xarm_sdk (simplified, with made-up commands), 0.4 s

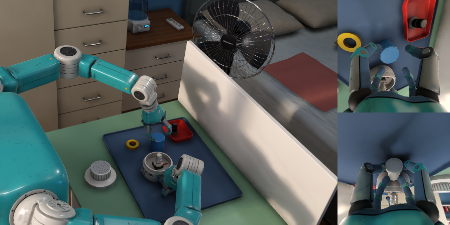R 532 -77 831, 5 51 -86, -65 67 36, 32, tips 0 -23 123, 25 0 123, 0 22 122, -22 0 122. L 606 116 895, 33 -10 -94, 84 49 24, 67, tips 0 40 123, 41 0 123, 0 -40 123, -40 0 123. Base. Camera -166 -928 2002, 48 62 -62, 84 -53 12
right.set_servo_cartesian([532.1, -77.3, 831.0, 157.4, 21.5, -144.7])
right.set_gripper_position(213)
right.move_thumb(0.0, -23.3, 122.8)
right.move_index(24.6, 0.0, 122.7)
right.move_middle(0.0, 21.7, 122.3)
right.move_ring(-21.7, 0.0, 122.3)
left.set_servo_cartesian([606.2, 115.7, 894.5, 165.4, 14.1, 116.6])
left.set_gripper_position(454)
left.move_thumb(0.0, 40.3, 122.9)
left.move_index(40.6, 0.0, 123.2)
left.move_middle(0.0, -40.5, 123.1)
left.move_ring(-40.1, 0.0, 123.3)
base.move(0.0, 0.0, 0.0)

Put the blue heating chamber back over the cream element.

right.set_servo_cartesian([532.2, -77.6, 829.3, 158.0, 21.1, -144.5])
right.set_gripper_position(114)
right.move_thumb(0.0, -3.4, 112.9)
right.move_index(-3.4, 0.0, 107.7)
right.move_middle(0.0, -4.3, 107.4)
right.move_ring(4.2, 0.0, 107.4)
left.set_servo_cartesian([605.2, 112.1, 878.8, 165.4, 14.0, 116.0])
left.set_gripper_position(452)
left.move_thumb(0.0, 40.1, 122.8)
left.move_index(40.9, 0.0, 123.2)
left.move_middle(0.0, -40.6, 123.0)
left.move_ring(-40.4, 0.0, 123.3)
